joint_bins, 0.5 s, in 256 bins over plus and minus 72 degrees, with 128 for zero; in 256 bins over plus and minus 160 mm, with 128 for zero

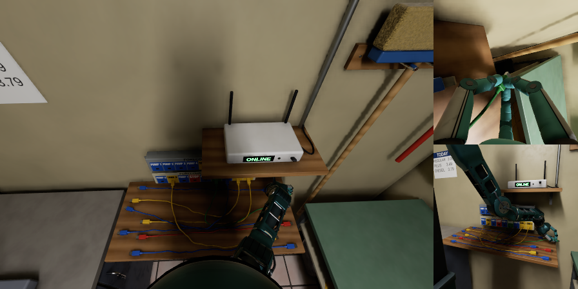R joints 35 24 57 22 -45 66, 541 -355 918, 29 -69 -66, -66 -65 39, 7, tips 0 -16 152, 3 2 150, -14 8 152. Torso joints 834. Base. Camera 110 -2 1732, 68 -2 -73, -3 -100 0

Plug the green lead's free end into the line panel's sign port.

128 126 139 125 119 132 0 128 127 129 131 129 130 125 128 129 128 128 128 128
